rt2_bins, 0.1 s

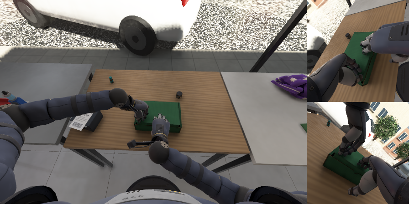R 395 -17 91, 27 -2 -96, 96 -8 27, 82, tips 15 -1 125, 21 95 125, 3 96 124, -12 95 122, -27 95 107. L 443 62 107, -20 6 -98, -70 69 19, 5, tips 15 -35 124, 21 -54 123, 4 -56 124, -12 -59 122, -27 -61 109. Base. Head 0 54. Camera 119 -1 707, 58 0 -81, 0 -100 0

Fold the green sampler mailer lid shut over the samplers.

0 128 128 126 128 128 128 46 128 128 128 128 128 128 129 127 128 128 128 128 128 128 128 128 128 125 128 128 128 230 128 128 128 128 126 129 128 127 129 128 128 128 128 128 128 128 128 128 128 128
